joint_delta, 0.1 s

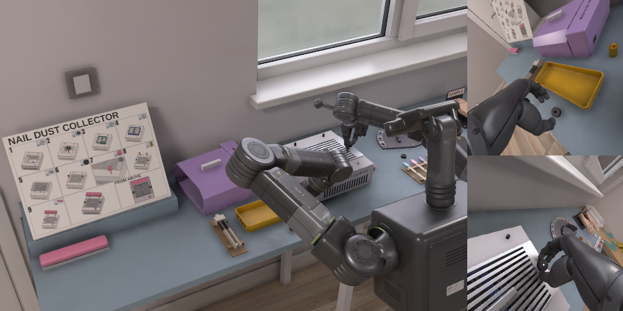R joints 102 21 -75 77 47 -116 101, 648 -174 103, 0 -1 -100, 52 -86 0, 20, tips 9 28 124, 26 61 126, 4 64 125, -11 43 56, -22 42 51. L joints 132 26 -116 123 87 -99 152, 449 156 60, 0 0 -100, -49 -87 0, 42, tips 15 -19 124, 24 -75 125, 7 -76 125, -10 -40 66, -21 -38 59. Torso joints 127. Base. Camera -550 809 1099, 75 -34 -57, -43 -90 -2

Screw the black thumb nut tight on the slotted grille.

R500499501499500498501503t500500500i500502500m500503500r500500500l500500500 L500500500500500500500500t500500500m500501500r500500500l500500499 B500500500
